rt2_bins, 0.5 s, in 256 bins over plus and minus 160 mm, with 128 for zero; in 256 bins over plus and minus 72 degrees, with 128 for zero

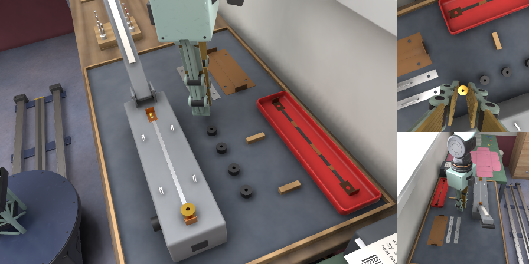R 685 -324 837, 0 0 -100, -47 -88 0, 17. Camera 562 -781 1245, 16 67 -72, 94 -34 -11

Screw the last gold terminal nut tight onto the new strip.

0 128 128 161 128 128 197 255
